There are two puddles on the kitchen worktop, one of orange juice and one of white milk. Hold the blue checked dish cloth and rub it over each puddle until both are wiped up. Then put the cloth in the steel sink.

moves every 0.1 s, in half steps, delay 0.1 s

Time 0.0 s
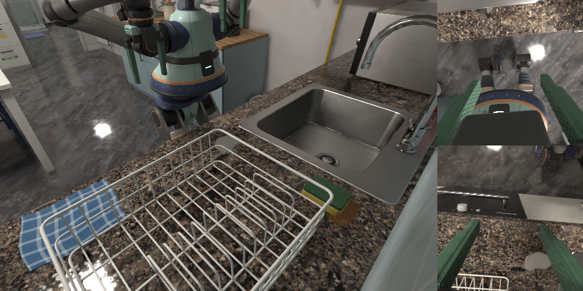C538 R451572422500600499572500569080e387530449 L513549474500600500427500431080e540507538

hold
E495490
E485465
E472436
E463416
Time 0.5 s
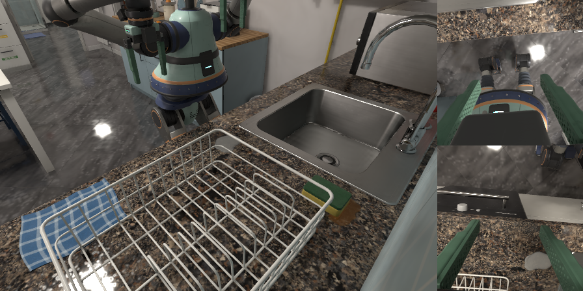C538 R451572422500600499572500569080e387530449 L513549474500600500427500431080e540507538

E464419
E474442
hold
hold
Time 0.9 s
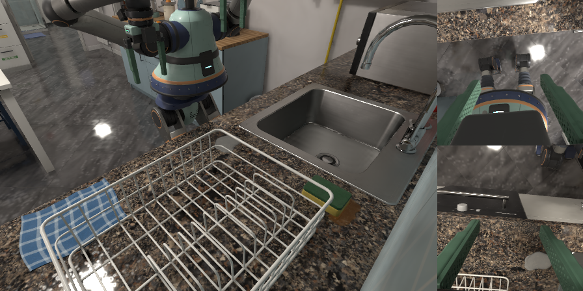C538 R451572423500600499572500569080e387530449 L513549474500600500427500431080e540507538

hold
hold
hold
hold
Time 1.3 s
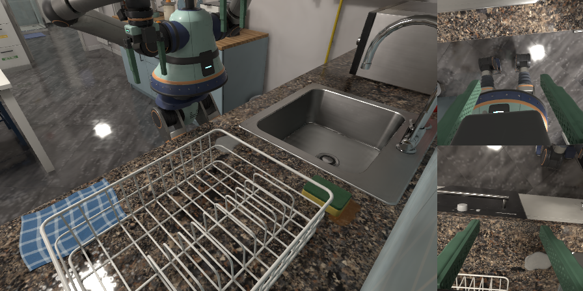C538 R451572422500600499572500569080e387530449 L513549474500600500427500431080e540507538

hold
hold
R500500496499506497500
R500502489498512495500
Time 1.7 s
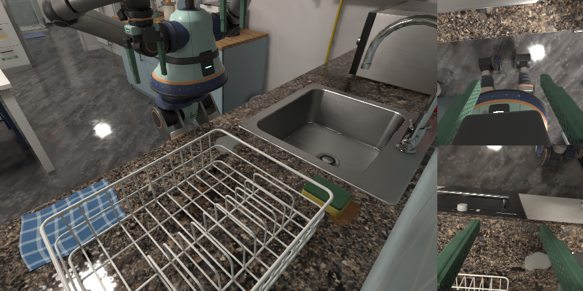C538 R451572422501600499573500568080e386530449 L513549474500600500427500431080e540507538

R499504485496518494500
R499504480497524492500
R499504474496532488500
R498506467495538485500
